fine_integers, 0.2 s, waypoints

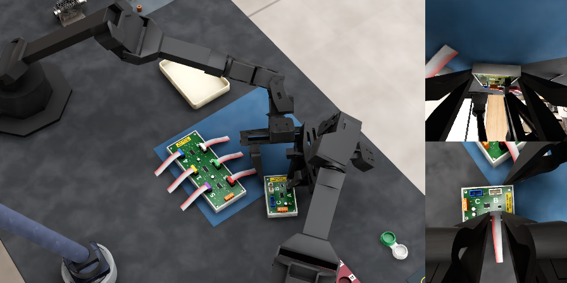R 436 -55 45, -36 19 -91, 47 88 0, 16. L 423 -24 19, -33 -62 -71, 89 -47 -1, 59. Camera -41 -591 1293, 26 47 -84, 85 -52 -3
43559,-5523,4472,-6577,-26540,-1353,1594,42265,-2370,1898,22152,13438,-9230,5936

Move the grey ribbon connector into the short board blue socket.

43570,-5508,4585,-6568,-26550,-1371,592,42281,-2351,1915,22142,13434,-9245,4935
